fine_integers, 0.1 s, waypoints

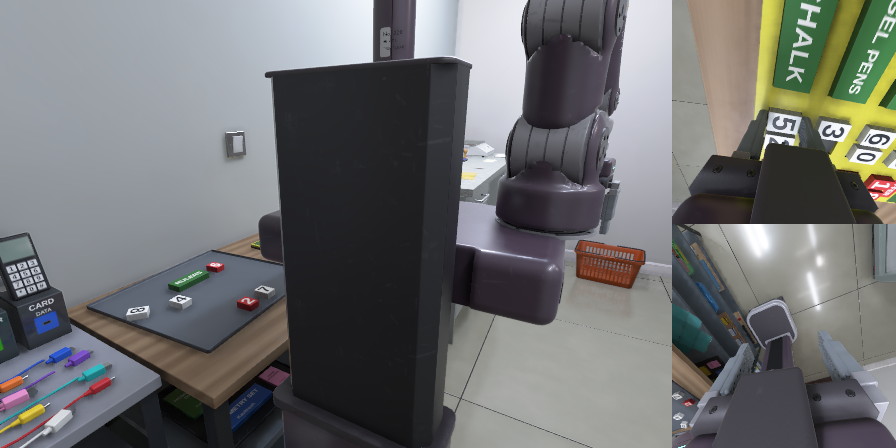R 293 -230 239, 0 0 -100, -21 -98 0, 94. L 504 347 29, 0 0 -100, 6 100 0, 47. Base. Camera -535 -202 457, 81 50 -30, 52 -85 -2
29298,-23043,23933,31222,-3393,5,9400,50444,34722,2942,-946,-31374,22,4687,0,0,0

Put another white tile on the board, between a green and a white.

29336,-23036,23922,31221,-3393,19,9400,50401,34709,2967,-1084,-31384,17,5338,-14,-1,1
